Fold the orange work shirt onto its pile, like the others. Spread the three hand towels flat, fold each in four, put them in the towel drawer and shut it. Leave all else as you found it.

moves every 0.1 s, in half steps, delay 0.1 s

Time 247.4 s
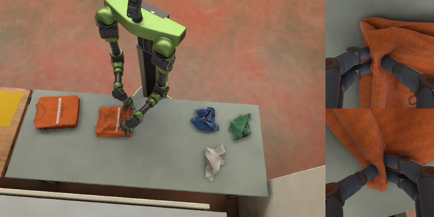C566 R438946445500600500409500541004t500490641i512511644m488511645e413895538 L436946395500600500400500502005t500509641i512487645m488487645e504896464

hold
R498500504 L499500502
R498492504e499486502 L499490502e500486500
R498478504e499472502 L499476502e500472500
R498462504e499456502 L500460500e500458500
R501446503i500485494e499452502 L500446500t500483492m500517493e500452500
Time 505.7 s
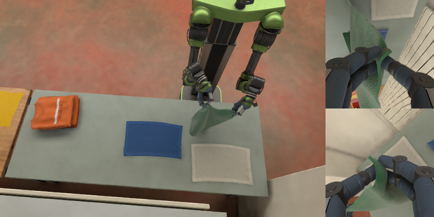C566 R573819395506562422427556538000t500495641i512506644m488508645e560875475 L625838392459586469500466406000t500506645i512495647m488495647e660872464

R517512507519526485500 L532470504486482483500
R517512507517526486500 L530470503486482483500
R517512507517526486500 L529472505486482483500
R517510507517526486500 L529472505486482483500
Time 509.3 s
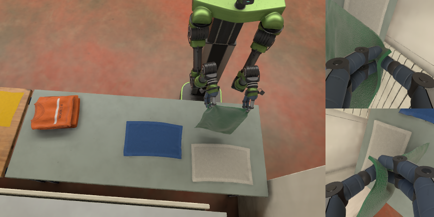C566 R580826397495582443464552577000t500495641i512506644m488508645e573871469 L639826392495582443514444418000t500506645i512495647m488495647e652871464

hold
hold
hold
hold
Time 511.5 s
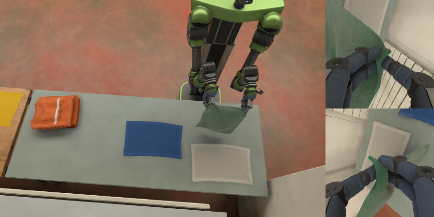C566 R576826398495582443464552577000t500495641i512506644m488508645e568871470 L635826393495582443514444418000t500506645i512495647m488495647e647871466

L493498505 B496473500
B495469500
B494465500
B494461499
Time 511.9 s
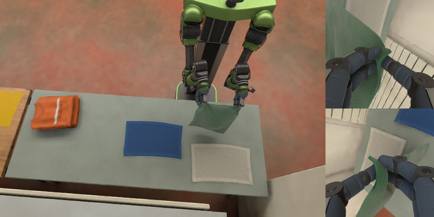C566 R562826402495582443464552577000t500495641i512506644m488508645e555871474 L621826396495582443514444418000t500506645i512495647m488495647e634871469

B493457499
B492453500
B492450500
B492447500
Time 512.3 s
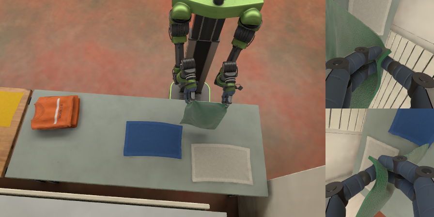C566 R542826407495582443464552577000t500495641i512506644m488508645e535871479 L601826401495582443514444418000t500506645i512495647m488495647e614871474

B491444500
B490440500
B489438499
B489436499
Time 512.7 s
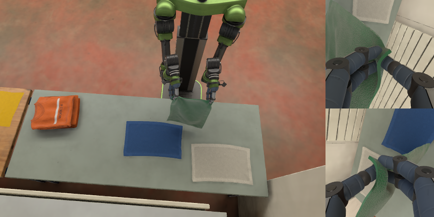C566 R516826413495582443464552577000t500495641i512506644m488508645e509871485 L575826407495582443513444418000t500506645i512495647m488495647e588871480

B489434499
B489432500
B489431500
B489430500
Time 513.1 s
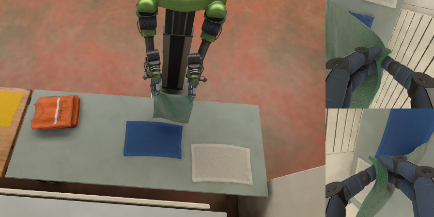C566 R487826421495582443464552577000t500495641i512506644m488508645e479871493 L545826415495582443513444418000t500506645i512495647m488495647e559871488

B489430500
B488430499
B488430499
B488430500
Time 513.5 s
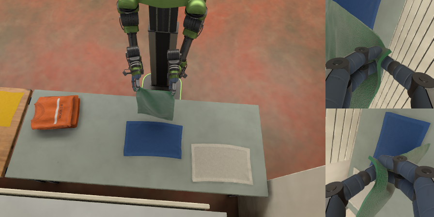C566 R456826428495582443464552578000t500495641i512506644m488508645e449871500 L514826423495582443513444418000t500506645i512495647m488495647e528871495

R501498503 B489430500
B489431499
B489433499
B489435500
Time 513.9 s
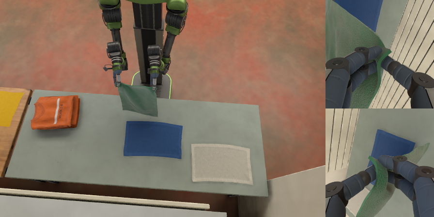C566 R425826436495582443464552578000t500495641i512506644m488508645e419871508 L484826430495582443513444418000t500506645i512495647m488495647e498871503

B490436500
B490438500
B490441500
B491445500
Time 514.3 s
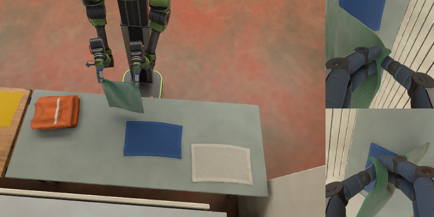C566 R398826443495582443464552578000t500495641i512506644m488508645e392871515 L457826437495582443513444418000t500506645i512495647m488495647e471871510

B492448499
B492451499
B492454500
B493458500
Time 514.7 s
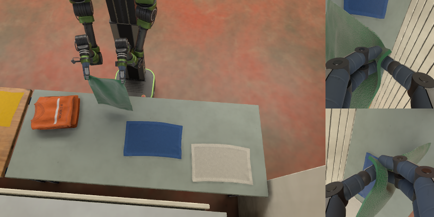C566 R377826448495582443465552578000t500495641i512506644m488508645e370871520 L435826443495582443513444418000t500506645i512495647m488495647e449871515

B494462500
B494466500
B495470500
B496475500
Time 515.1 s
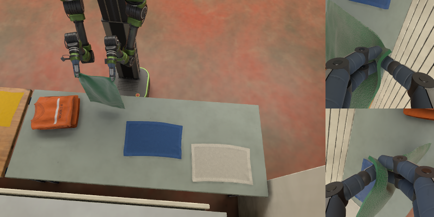C566 R361826452495582443465552578000t500495641i512506644m488508645e355871524 L420826447495582443513444418000t500506645i512495647m488495647e434871519

B497480500
B497484500
B498489500
B499494500
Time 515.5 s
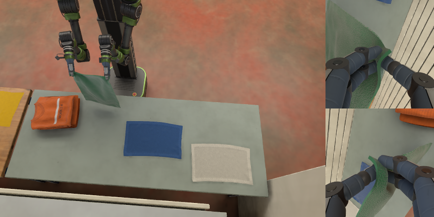C566 R354826454495582443465552578000t500495641i512506644m488508645e348871526 L413826448495582443513444418000t500506645i512495647m488495647e427871521

hold
hold
hold
hold
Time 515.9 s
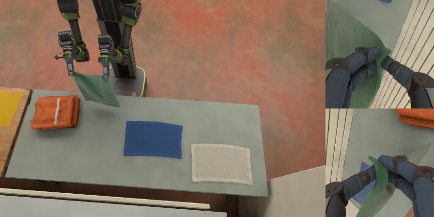C566 R354826454495582443465552578000t500495641i512506644m488508645e347871526 L413826448495582443513444418000t500506645i512495647m488495647e427871521

hold
hold
hold
hold
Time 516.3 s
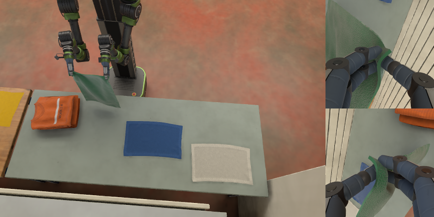C566 R354826454495582443465552578000t500495641i512506644m488508645e347871526 L413826449495582443513444418000t500506645i512495647m488495647e427871521

hold
hold
hold
hold
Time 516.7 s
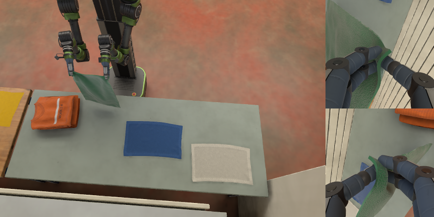C566 R354826454495582443465552578000t500495641i512506644m488508645e347871526 L413826448495582443513444418000t500506645i512495647m488495647e426871521

hold
hold
hold
hold
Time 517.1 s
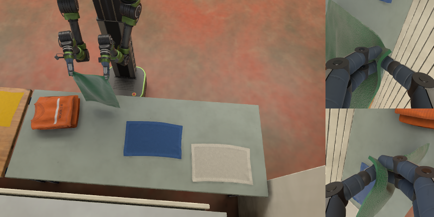C566 R354826454495582443465552578000t500495641i512506644m488508645e347871526 L413826449495582443513444418000t500506645i512495647m488495647e426871521

hold
hold
hold
hold
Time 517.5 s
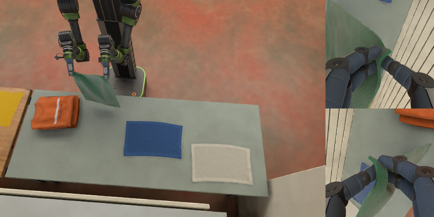C566 R354826454495582443465552578000t500495641i512506644m488508645e347871526 L413826448495582443513444418000t500506645i512495647m488495647e426871521

hold
hold
hold
hold
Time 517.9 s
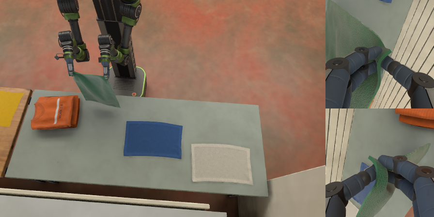C566 R354826454495582443465552578000t500495641i512506644m488508645e347871526 L413826448495582443513444418000t500506645i512495647m488495647e426871521

hold
R502510496 L504510497
R503522490503500499500 L505524491503500499500
R506540481504500500500 L506542481504500500500
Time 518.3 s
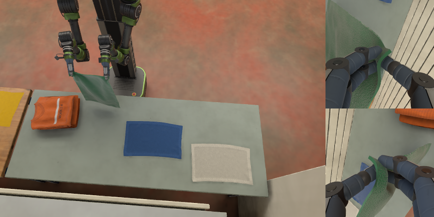C566 R354828453495582443465552578000t500495641i512506644m488508645e347872528 L413828448495582443513444418000t500506645i512495647m488495647e428872522

R506552472507500499500 L506554472506500501500
R504558463 L507558463506500501500
R502558458505500498500 L505558457505500498500
R500556454505500498500 L502556455505500498500
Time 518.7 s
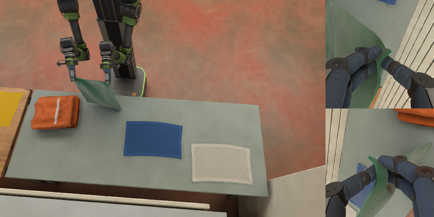C566 R355838447495584446465549580000t500495641i512506644m488508645e346875532 L414838441495584447513448416000t500506645i512495647m488495647e432875525

R496554452505500498500 L498554453505500498500
R495552451504500500500 L497552451504500500500
R496552450504500500500 L496552450504500500500
R496550450506500501500 L496552450504500500500
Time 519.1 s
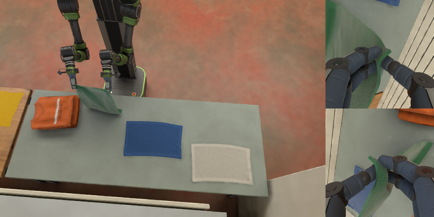C566 R354848438495586450465546582000t500495641i512506644m488508645e345876533 L414848432495586450513451414000t500506645i512495647m488495647e434875526

R496550450505500498500 L496550450504500500500
R496550450505500498500 L496550450504500500500
R496552450505500498500 L496550450505500498500
R496552450504500500500 L496550450505500498500
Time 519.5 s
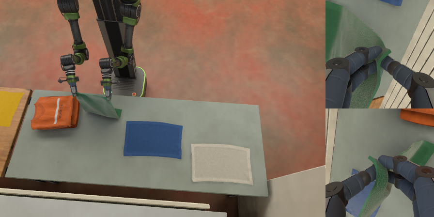C566 R353857428496588453465542584000t500495641i512506644m488508645e344875532 L413857423496588453512454412000t500506645i512495647m488495647e434875524

R496550450504500500500 L496550450504500500500
R496550450504500500500 L496550450504500500500
R495548451504500500500 L496550450504500500500
R495542459504500500500 L495542459504500500500
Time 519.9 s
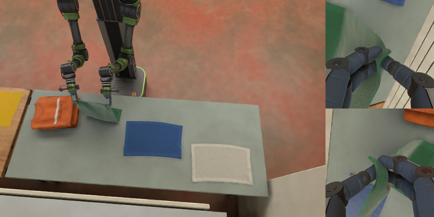C566 R353867419496590456465540585000t500495641i512506644m488508645e344873529 L412867413496590456512457411000t500506645i512495647m488495647e434873521

R497530469503500499500 L497532469
R500516484 L500516484502500501500
R500506496
hold
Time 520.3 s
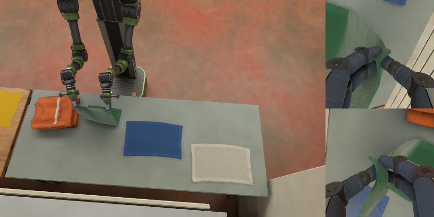C566 R352871414496591458465538586000t500495641i512506644m488508645e343872527 L411871408495591458512459410000t500506645i512495647m488495647e434872519

hold
hold
hold
hold
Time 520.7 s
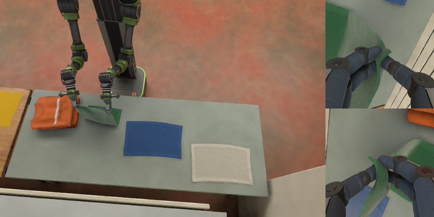C566 R352871414496590458465539585000t500495641i512506644m488508645e343872527 L411871409495591458512459410000t500506645i512495647m488495647e434872519

R502498505 L500498504 B501500500
R501498510 L500498509 B502500500
R500498512 L500498512 B504500500
R500498512 L502498513 B505500500
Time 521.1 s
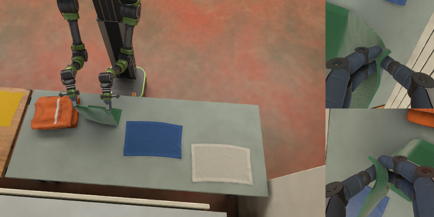C566 R352871414496590457465539585000t500495641i512506644m488508645e343872527 L411871409495591458512459410000t500506645i512495647m488495647e434872519

R501498514 L501498514 B506500500
R502500517 L502498517 B507500500
R502498522 L502498522 B508500500
R503498524 L503498524 B508500500
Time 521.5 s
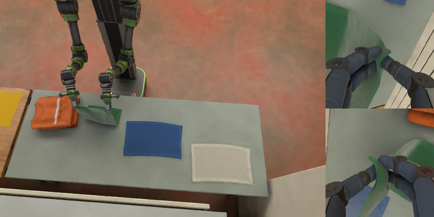C566 R352871414496590457465539585000t500495641i512506644m488508645e343874526 L411871408495591458512459410000t500506645i512495647m488495647e434873518

R502498526 L502498526 B509500500
R503498529 L503498529 B511500500
R503498529 L503498529 B512500500
R503500529 L503500529 B512500500
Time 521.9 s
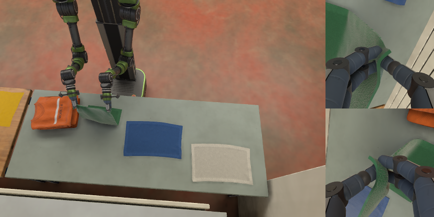C566 R352871414496590457465539585000t500495641i512506644m488508645e343875524 L411871408495590458513458410000t500506645i512495647m488495647e435875516

R502500533 L502500533 B513500500
R503498536 L502498538 B513500500
R504498539 L502498538 B514500500
R504498539 L504498539 B515500500
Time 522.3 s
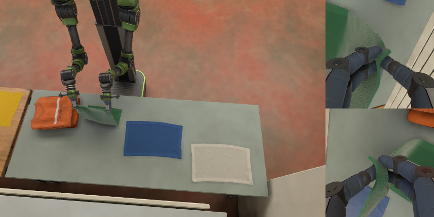C566 R352871414496590457465539585000t500495641i512506644m488508645e342878523 L411871408495590458512458410000t500506645i512495647m488495647e435877515

R503498540 L504498539 B515500500
R503500540 L503500540501500498500 B515500499
R504498543 L504498543 B516500499
R504498543 L504500543 B517500500
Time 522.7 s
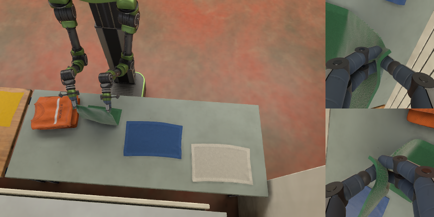C566 R352871414496590457465539585000t500495641i512506644m488508645e342880521 L411871408496591458512459410000t500506645i512495647m488495647e435880513

R504498543 L504498543 B517500500
R504500543 L504500543 B517499500
R504500543 L504498543 B517500500
R503498545 L503498545 B517500500
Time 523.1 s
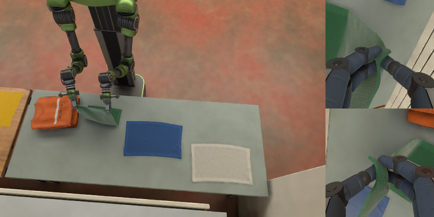C566 R352871414496590457465539585000t500495641i512506644m488508645e341882520 L411871408496591458512459410000t500506645i512495647m488495647e436882511

R506498544 L504498543 B517500500
R506498544 L506500544 B516500500
R504500543 L504500543 B516500500
R504498543 L504498543 B516500500
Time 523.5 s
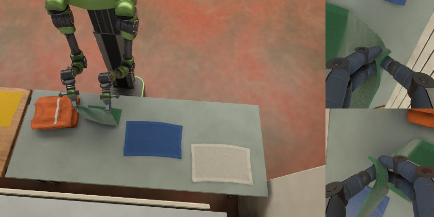C566 R352871414496590457465539585000t500495641i512506644m488508645e340884518 L411871409496591458512459410000t500506645i512495647m488495647e437884509

R505498541 L504498543 B516500500
R503500540 L503500540 B516500500
R504500539 L504500539 B515500500
R502498538 L502498538 B514500500
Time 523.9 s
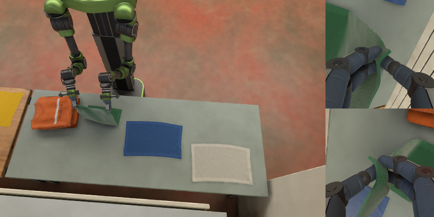C566 R352871414496590457465539585000t500495641i512506644m488508645e339885517 L411871409496591458512459410000t500506645i512495647m488495647e438885507

R502498538 L503498536 B514500500
R503498536 L503498536 B513500500
R502498533 L504498534 B512500500
R503498531 L503498531 B511500500
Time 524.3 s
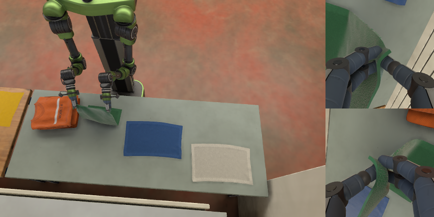C566 R352871415496590458465539585000t500495641i512506644m488508645e338886516 L411871409496591458512459410000t500506645i512495647m488495647e439886506

R503498529 L503498529 B511500500
R503500527 L502498526 B510500500
R503500524 L503500524 B509500500
R502498522 L503500524 B508500500
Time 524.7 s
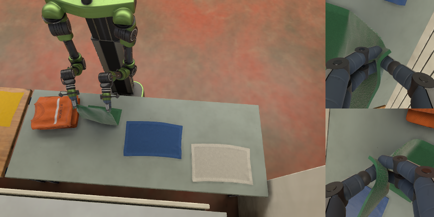C566 R352871415496590457465539585000t500495641i512506644m488508645e337887516 L411871409496591458512459410000t500506645i512495647m488495647e440886505

R502498522 L502498522 B507500500
R501498519 L502498517 B506500500
R501498514 L501498514 B505500500
R502498513 L500500512 B504500500
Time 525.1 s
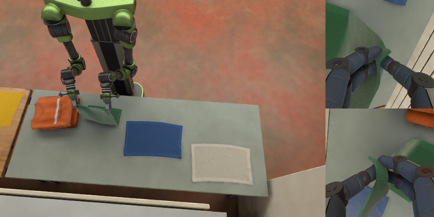C566 R352871415496590457465539585000t500495641i512506644m488508645e336887515 L411871409496591458512459410000t500506645i512495647m488495647e441887504

R501500510 L500500509
L501498507 B501500500
hold
hold
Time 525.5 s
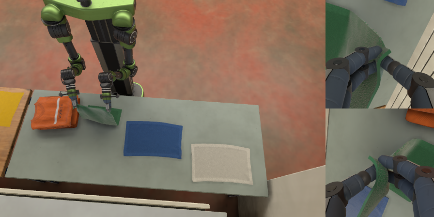C566 R352871415496590458465539585000t500495641i512506644m488508645e336887515 L411871410496591458512459410000t500506645i512495647m488495647e441887504

hold
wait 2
R499508493503500499500 L499508493503500499500
R497520480504500500500 L497520480
R495536463507500499500 L495536463507502499500
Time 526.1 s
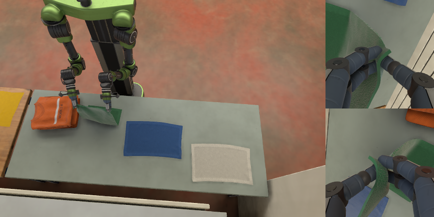C566 R352872414496591458465538586000t500495641i512506644m488508645e336887514 L411872409496591459512459409000t500506645i512495647m488495647e441887504

R495546451510500499500 L495548451510502499500
R494552444510502499500 L494554444510502499500
R493556442512502500500 L495556443510502499500
R493556442510500499500 L495556443510502499500
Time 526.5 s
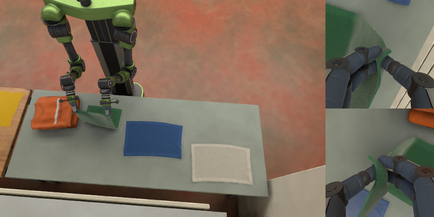C566 R351881406496593464466533588000t500495641i512506644m488508645e337886509 L410881400497593464511465407000t500506645i512495647m488495647e439886499

R492556443510500499500 L494554444510502499500
R493554446510500499500 L494554444512502500500
R494554444512500500500 L492554443510502499500
R494556444512500500500 L493556442510502499500
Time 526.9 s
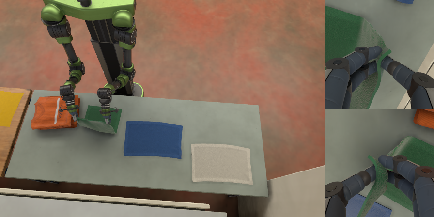C566 R349891395497596471466527590000t500495641i512506644m488508645e337885501 L409891389497596471509472405000t500506645i512495647m488495647e437884491

R493556442510500499500 L495556443510502499500
R495556443508500498500 L497556443510500499500
R494556444507500499500 L494556444507500499500
R494556444507500499500 L494556444507500499500
